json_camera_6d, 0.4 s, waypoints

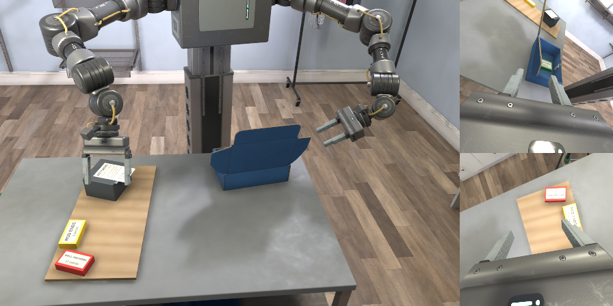R -333 74 1027, -1 99 12, -100 -2 2, 98. L 318 -56 1278, -88 43 18, -25 -75 61, 52. Base. Camera 876, 4 -82 -57
{"right": {"position": [-0.333, 0.074, 1.027], "rotation": [-0.026, 0.121, -0.992, -1.000, -0.018, 0.024], "gripper": 0.098}, "left": {"position": [0.318, -0.056, 1.278], "rotation": [-0.398, -0.494, -0.773, -0.248, -0.754, 0.609], "gripper": 0.052}, "base": [0.000, 0.000, 0.000]}

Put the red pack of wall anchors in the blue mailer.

{"right": {"position": [-0.414, 0.120, 0.913], "rotation": [-0.192, 0.074, -0.979, -0.971, -0.162, 0.178], "gripper": 0.098}, "left": {"position": [0.319, -0.056, 1.278], "rotation": [-0.398, -0.494, -0.773, -0.247, -0.754, 0.609], "gripper": 0.052}, "base": [0.000, 0.000, 0.000]}
